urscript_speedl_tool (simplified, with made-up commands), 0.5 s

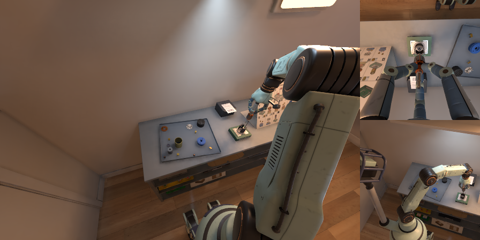R 425 489 506, 0 100 0, -97 0 24, 10, tips 0 -14 146, 10 6 146, -12 6 146. Base. Camera 1516, 0 74 67, 100 0 0

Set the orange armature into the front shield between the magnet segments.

speedl(in_tool([-0.001, -0.001, 0.044, 0.00, 0.00, 0.00]), a=5)
rq_move(255)
set_thumb([0.000, 0.000, 0.000])
set_index([0.000, 0.000, 0.000])
set_middle([0.000, 0.000, 0.000])
set_base([0.000, 0.000, 0.000])
